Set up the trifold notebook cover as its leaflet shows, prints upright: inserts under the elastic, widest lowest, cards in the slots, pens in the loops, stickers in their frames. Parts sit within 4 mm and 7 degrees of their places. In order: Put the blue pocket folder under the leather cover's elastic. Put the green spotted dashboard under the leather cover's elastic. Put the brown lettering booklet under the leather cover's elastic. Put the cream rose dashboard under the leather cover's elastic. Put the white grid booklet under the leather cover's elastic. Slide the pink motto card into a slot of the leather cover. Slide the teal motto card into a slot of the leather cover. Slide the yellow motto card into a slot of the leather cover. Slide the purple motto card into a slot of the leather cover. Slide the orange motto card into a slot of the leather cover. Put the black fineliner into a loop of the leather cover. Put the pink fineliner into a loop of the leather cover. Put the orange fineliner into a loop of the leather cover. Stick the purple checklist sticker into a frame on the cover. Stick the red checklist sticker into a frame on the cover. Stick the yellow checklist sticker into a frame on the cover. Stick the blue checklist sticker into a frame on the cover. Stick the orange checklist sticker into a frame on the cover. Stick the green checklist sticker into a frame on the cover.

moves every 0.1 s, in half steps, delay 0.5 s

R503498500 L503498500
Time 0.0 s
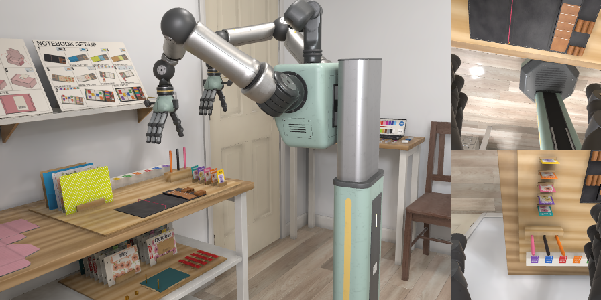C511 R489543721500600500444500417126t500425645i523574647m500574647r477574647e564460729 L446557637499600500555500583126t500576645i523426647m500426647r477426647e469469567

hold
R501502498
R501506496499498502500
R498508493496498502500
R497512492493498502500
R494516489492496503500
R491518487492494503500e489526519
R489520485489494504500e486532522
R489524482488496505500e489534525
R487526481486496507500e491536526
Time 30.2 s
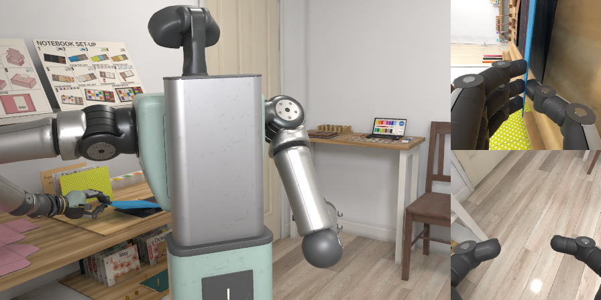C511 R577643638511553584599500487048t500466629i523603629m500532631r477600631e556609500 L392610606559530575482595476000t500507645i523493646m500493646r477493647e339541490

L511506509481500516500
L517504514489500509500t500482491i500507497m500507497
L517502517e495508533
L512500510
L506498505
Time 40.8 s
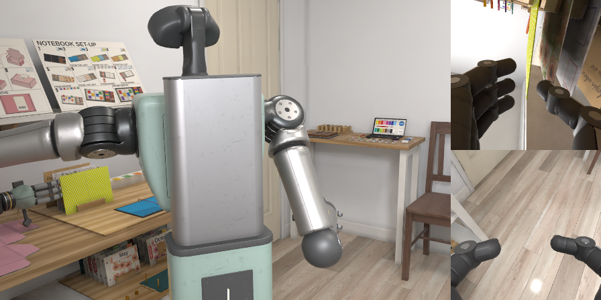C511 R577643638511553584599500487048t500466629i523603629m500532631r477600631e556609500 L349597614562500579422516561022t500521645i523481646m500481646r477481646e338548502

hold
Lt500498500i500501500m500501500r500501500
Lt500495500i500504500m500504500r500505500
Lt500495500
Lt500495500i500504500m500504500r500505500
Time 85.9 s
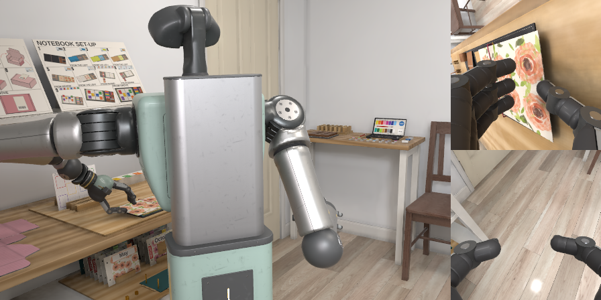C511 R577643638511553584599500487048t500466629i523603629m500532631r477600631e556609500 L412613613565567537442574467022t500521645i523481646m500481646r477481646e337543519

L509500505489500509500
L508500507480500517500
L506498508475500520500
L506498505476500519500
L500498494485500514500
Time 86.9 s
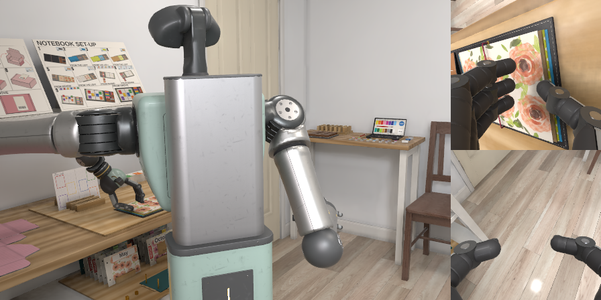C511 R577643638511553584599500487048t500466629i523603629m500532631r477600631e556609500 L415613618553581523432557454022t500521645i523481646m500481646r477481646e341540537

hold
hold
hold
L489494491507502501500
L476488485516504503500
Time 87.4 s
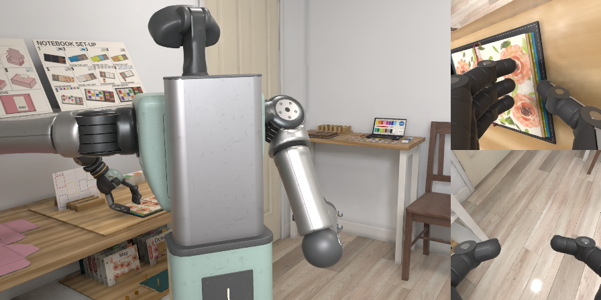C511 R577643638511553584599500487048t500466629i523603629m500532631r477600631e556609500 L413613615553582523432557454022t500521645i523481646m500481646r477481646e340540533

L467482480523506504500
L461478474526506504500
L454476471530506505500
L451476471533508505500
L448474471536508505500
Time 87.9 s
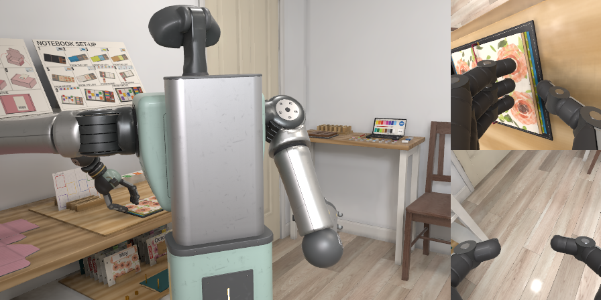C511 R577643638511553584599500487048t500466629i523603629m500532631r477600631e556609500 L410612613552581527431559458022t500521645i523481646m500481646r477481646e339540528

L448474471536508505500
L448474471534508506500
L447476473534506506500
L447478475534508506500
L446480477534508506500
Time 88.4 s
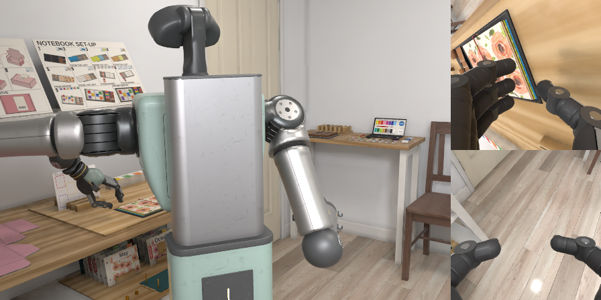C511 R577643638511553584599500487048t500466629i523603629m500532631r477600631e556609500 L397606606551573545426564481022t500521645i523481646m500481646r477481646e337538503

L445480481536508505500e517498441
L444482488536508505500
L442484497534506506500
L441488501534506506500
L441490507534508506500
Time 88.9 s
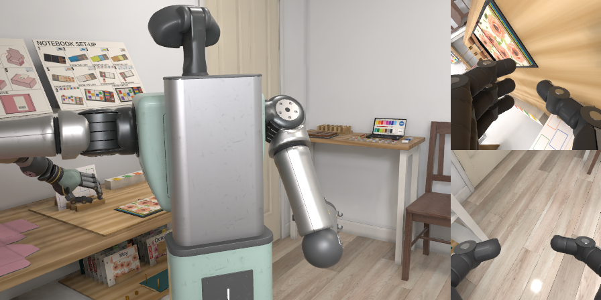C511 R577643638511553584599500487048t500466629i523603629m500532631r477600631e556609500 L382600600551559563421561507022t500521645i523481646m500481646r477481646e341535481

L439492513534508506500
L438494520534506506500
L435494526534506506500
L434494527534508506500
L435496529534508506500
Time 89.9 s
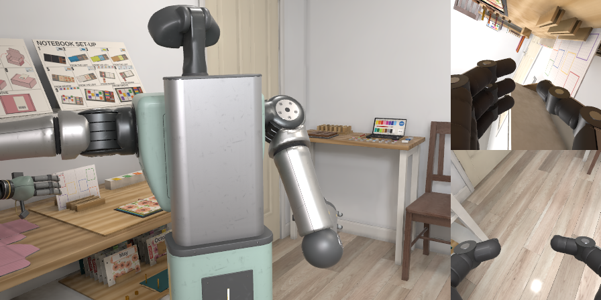C511 R577643638511553584599500487048t500466629i523603629m500532631r477600631e556609500 L347594606558517579421532551022t500521645i523481646m500481646r477481646e339539487

L490496505510500501500
L496496502506500500500
hold
hold
L503496500
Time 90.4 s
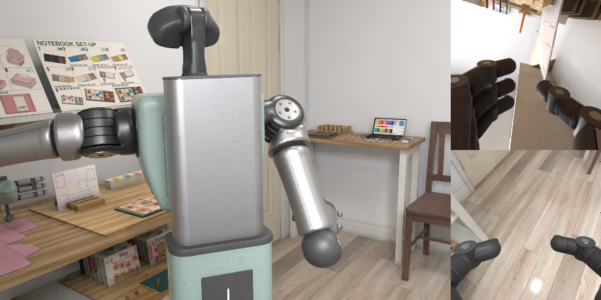C511 R577643638511553584599500487048t500466629i523603629m500532631r477600631e556609500 L335593612562502578423517561022t500521645i523481646m500481646r477481646e337549506

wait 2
L507506525
L512516550
L517520560502498501500
L517518557
L519512545
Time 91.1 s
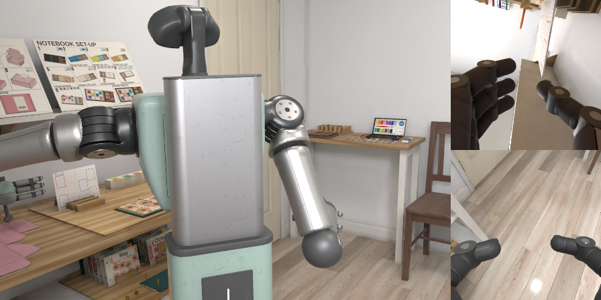C511 R577643638511553584599500487048t500466629i523603629m500532631r477600631e556609500 L334593612562500578423515561022t500521645i523481646m500481646r477481646e338551508

L519504533
L520500525
L520498523
L514496515
hold
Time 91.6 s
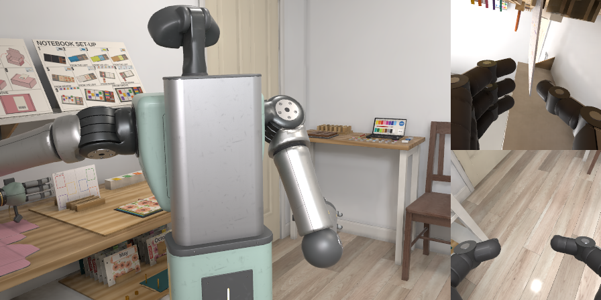C511 R577643638511553584599500487048t500466629i523603629m500532631r477600631e556609500 L338597625562500579422515561022t500521645i523481646m500481646r477481646e340557519

hold
Lt500499500i500501500m500501500
Lt500495500i500504500m500505500r500504500
hold
Lt500495500i500504500m500505500
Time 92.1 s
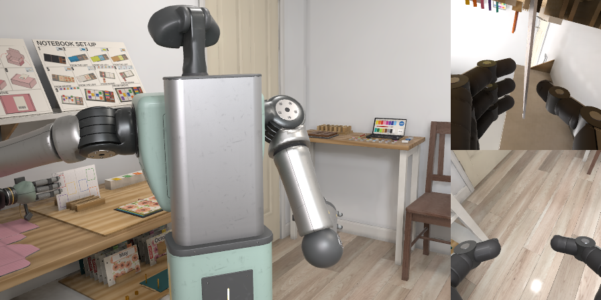C511 R577643638511553584599500487048t500466629i523603629m500532631r477600631e556609500 L342598632561500579422515561022t500521645i523481646m500481646r477481646e340556521

Lt500495500i500504500m500505500r500504500
Lt500495500i500504500m500505500r500504500
Lt500495500i500504500m500505500r500504500
Lt500495500i500504500m500505500r500504500
Lt500495500i500504500m500505500r500504500
Lt500495500i500504500m500505500r500504500
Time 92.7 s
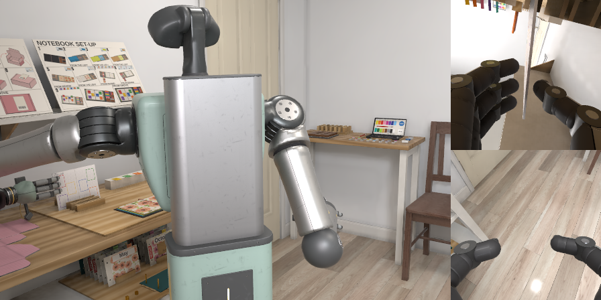C511 R577643638511553584599500487048t500466629i523603629m500532631r477600631e556609500 L341598631561500579422515561012t500516645i523485646m500486647r477484646e340556521

Lt500501500i500504500m500501500r500504500
Li500505500m500500499r500504500
Lt500501499r500505500
Lt500492497i500501499m500505498r500501499
Lt500486494i500503498m500508498r500503498
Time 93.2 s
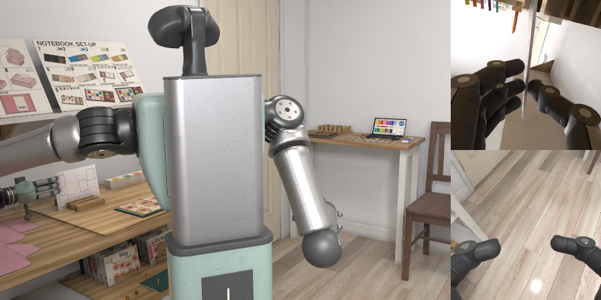C511 R577643638511553584599500487048t500466629i523603629m500532631r477600631e556609500 L341598631561500579422515561000t500510645i523490646m500492647r477490646e340556521

Lt500481492i500506497m500510497r500505497
Lt500483492i500507497r500507497
Lt500485493m500510496
hold
hold
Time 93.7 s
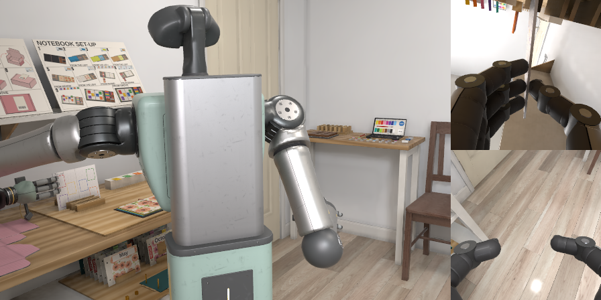C511 R577643638511553584599500487048t500466629i523603629m500532631r477600631e556609500 L341598631561500579422515561000t500510645i523493646m500493646r477493646e340556521

L500476500501508498500
L499456502500516497500
L503452500497518492500
L510456495492516485500
L515462489489514480500
L519468484487510475500
L525480480482508471500
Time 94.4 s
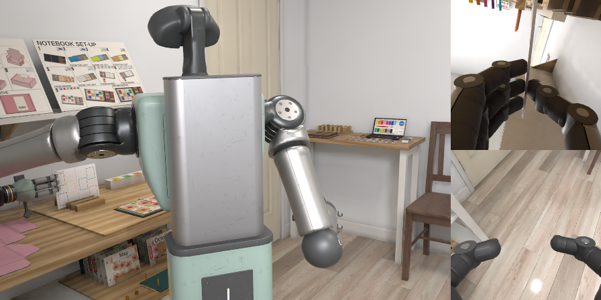C511 R577643638511553584599500487048t500466629i523603629m500532631r477600631e556609500 L341593632566499575426516565000t500508645i523493646m500493647r477493646e340557523

L530490478480504472500
L531496477478502470500
L532498475478502470500m500511495
L535500475478502470500
L538502475477502469500
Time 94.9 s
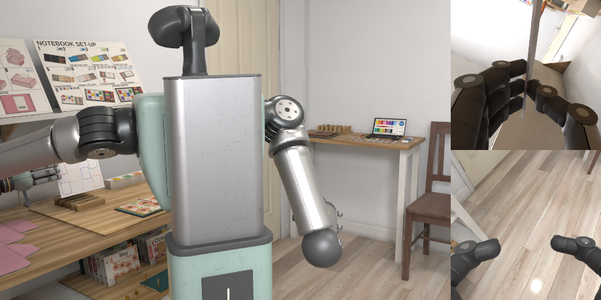C511 R577643638511553584599500487048t500466629i523603629m500532631r477600631e556609500 L345585629573493568439538570000t500508645i523493646m500493647r477493646e340558521

L539506473477500472500
L543508471475500473500
L547510470475500473500
L552516468474500472500
L556520466473498474500
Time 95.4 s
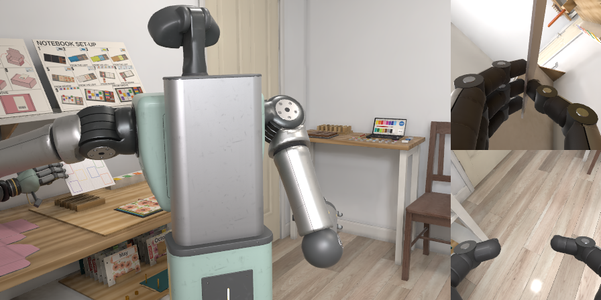C511 R577643638511553584599500487048t500466629i523603629m500532631r477600631e556609500 L354585622572487569456567560000t500508645i523493646m500493647r477493646e339555511

L560520465473498476500
L561524463473498476500
L564526463471498475500
L567528463470498477500
L565528464471498478500
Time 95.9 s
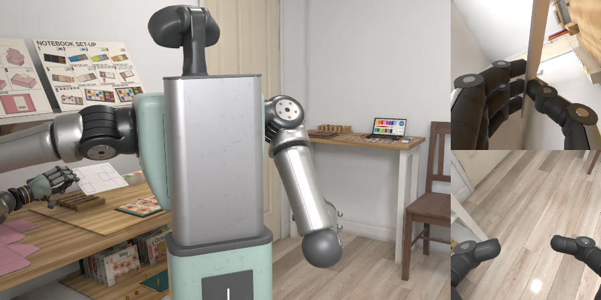C511 R577643638511553584599500487048t500466629i523603629m500532631r477600631e556609500 L366590614567486573475588540000t500508645i523493646m500493647r477493646e338551501

L553522469478498483500
L538514477484500488500
L525508487489500491500t500486494m500512494
L515506492494500495500
L510502495
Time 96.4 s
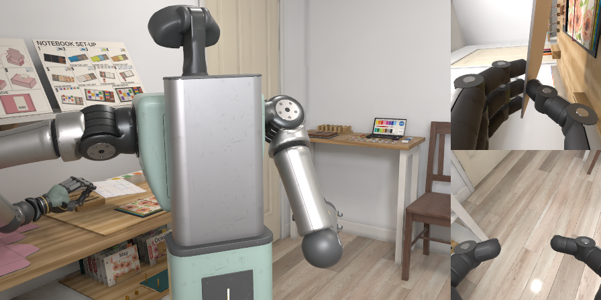C511 R577643638511553584599500487048t500466629i523603629m500532631r477600631e556609500 L383598605563492578496599514000t500508645i523493646m500493647r477493646e338547494

hold
L501498498
hold
hold
hold
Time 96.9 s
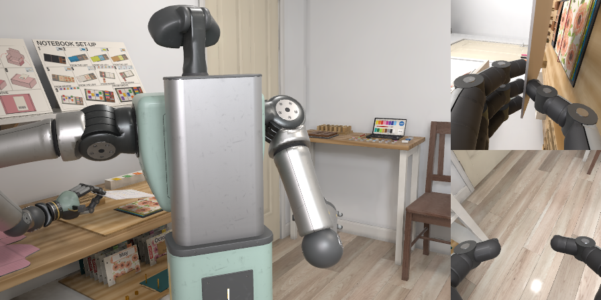C511 R577643638511553584599500487048t500466629i523603629m500532631r477600631e556609500 L390601601562495579503600505000t500508645i523493646m500493647r477493646e339546493

L508508507490500505500
L514520515480500511500
L514524517475500513500
L515524516475500513500
L517520517478500516500
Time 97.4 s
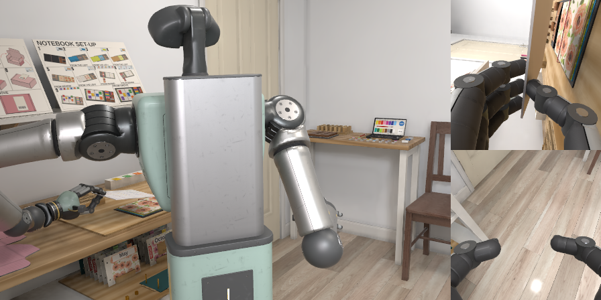C511 R577643638511553584599500487048t500466629i523603629m500532631r477600631e556609500 L389601601562495578503600505000t500508645i523493646m500493647r477492646e339546493

L517514517481502516500
L511512509479502519500
L504514501473502522500
L500514497472500523500
L503514497472502523500
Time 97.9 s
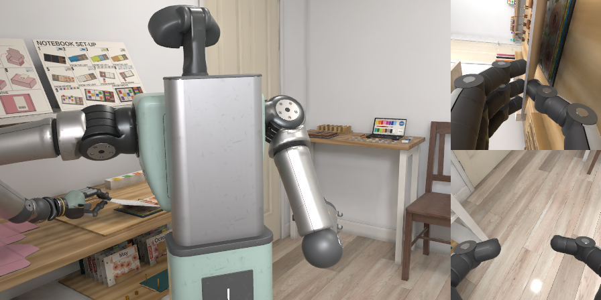C511 R577643638511553584599500487048t500466629i523603629m500532631r477600631e556609500 L393608606561518577491598484000t500508645i523493646m500494647r477493646e338544492

L503514497471502525500
L503512500472502526500
L505510504477502520500t500484492i500505498r500506497
L511508509481500516500
L514504515e494504534
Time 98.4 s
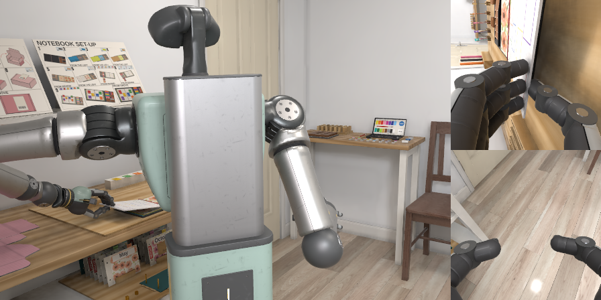C511 R577643638511553584599500487048t500466629i523603629m500532631r477600631e556609500 L394612607555546569473589463000t500510646i523494646m500494646r477493646e338541492

L517500517495500503500i500504498m500511495r500505498
L511498512
hold
hold
hold
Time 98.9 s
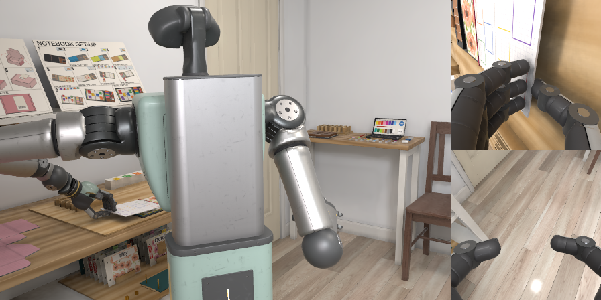C511 R577643638511553584599500487048t500466629i523603629m500532631r477600631e556609500 L395615609547566559460575448001t500513647i523494646m500494646r477494645e337542499

L504498498491500508500t500490496i500502500m500506498r500502500
L506496500483500514500t500501500i500501500m500501500r500501500
L504494501480502517500i500499500m500499500r500499500
L502494501481502516500
L502496501484500513500t500499499i500498500m500498500r500498500
L503496503485500511500t500499499r500498500
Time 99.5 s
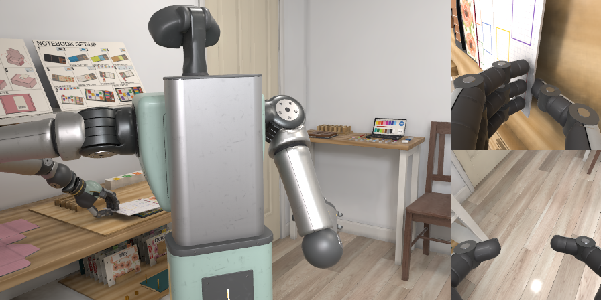C511 R577643638511553584599500487048t500466629i523603629m500532631r477600631e556609500 L396615610546567558459575447001t500513647i523494646m500494646r477493646e337543502

L504498501487500509500t500503499i500495500m500495500r500495500
L504498501491500508500t500506497i500491500m500490500r500489500
L498498496497504503500t500507497i500490500m500489500
L494496489505508497500t500504498m500493500
L493494483509512492500t500501500r500498501
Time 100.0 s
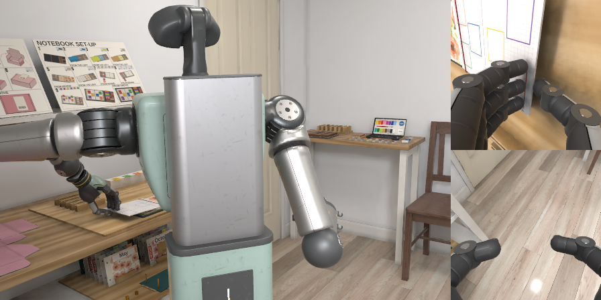C511 R577643638511553584599500487048t500466629i523603629m500532631r477600631e556609500 L397615611537580547451560437007t500516648i523492646m500492646r477491646e337543513

L497494479510516488500t500499500
L503496476512520486500
L505496476513524488500
L510494477512526486500
L514494478512528486500
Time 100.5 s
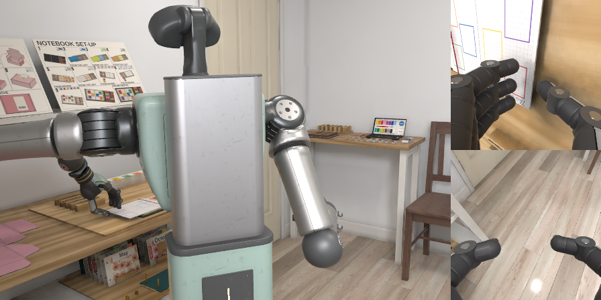C511 R577643638511553584599500487048t500466629i523603629m500532631r477600631e556609500 L396614610537582543447557437023t500522645i523482646m500481646r477481646e337542512

L514496481509524489500
L509496487507516492500
L508498491504510495500
L505498494503506497500
hold
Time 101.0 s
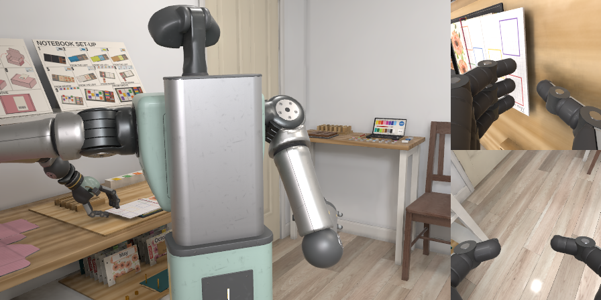C511 R577643638511553584599500487048t500466629i523603629m500532631r477600631e556609500 L397613604556572541443569456022t500521645i523481646m500481646r477481647e337542503

hold
hold
L508500507500502500500
L514502515
L514502520
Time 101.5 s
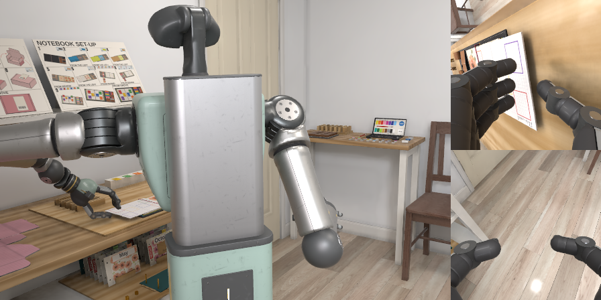C511 R577643638511553584599500487048t500466629i523603629m500532631r477600631e556609500 L400613601565567537442574467022t500521645i523481646m500481646r477481647e337542503

L514502517
L515500516
L515498516
L517494517
L517492517
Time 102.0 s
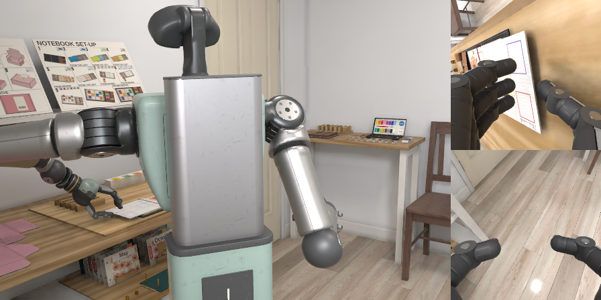C511 R577643638511553584599500487048t500466629i523603629m500532631r477600631e556609500 L401613604565567537442575467022t500521645i523481646m500481646r477481647e337543506

L518494519499500502500
L521496521
L523498522
L524498524
L523498522
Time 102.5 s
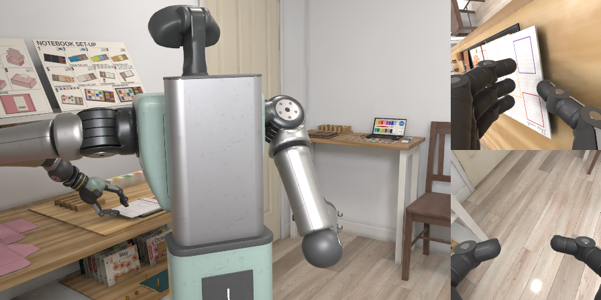C511 R577643638511553584599500487048t500466629i523603629m500532631r477600631e556609500 L405613609565567537442575467022t500521645i523481646m500481646r477481647e337545512

L521498521
L515498516
L511498509
L509498505
L508498507499500502500
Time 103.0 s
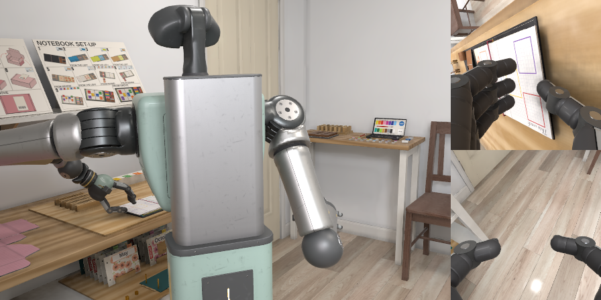C511 R577643638511553584599500487048t500466629i523603629m500532631r477600631e556609500 L411613615565567536442574467022t500521645i523481646m500481646r477481647e338547520

L506498505492500506500
L506498505483500514500e508484546
L506498505479500519500t500499500
L505498504480500517500
L500498494488500511500
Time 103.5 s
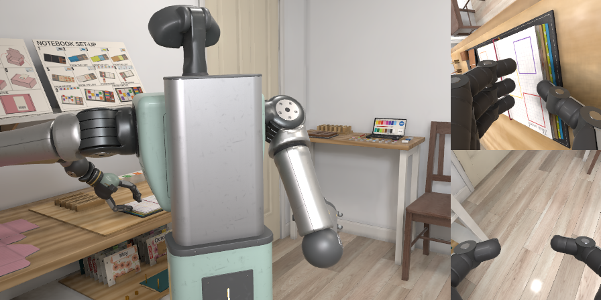C511 R577643638511553584599500487048t500466629i523603629m500532631r477600631e556609500 L414613618564567536441574466022t500521645i523481646m500481646r477481647e339548524

L491498487
L487498484
L491498487
L495500490t500501500
L497500492
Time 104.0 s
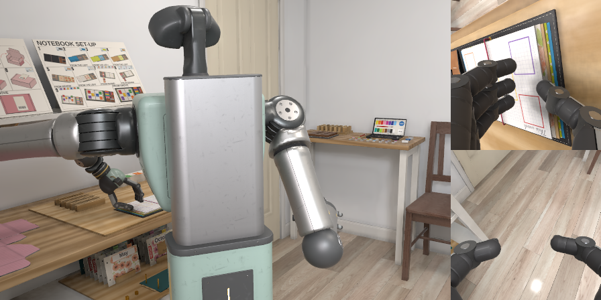C511 R577643638511553584599500487048t500466629i523603629m500532631r477600631e556609500 L415613619555580525433560456021t500520645i523481646m500481646r477481647e341545535

hold
L500498497
hold
hold
R501496498 L501496498
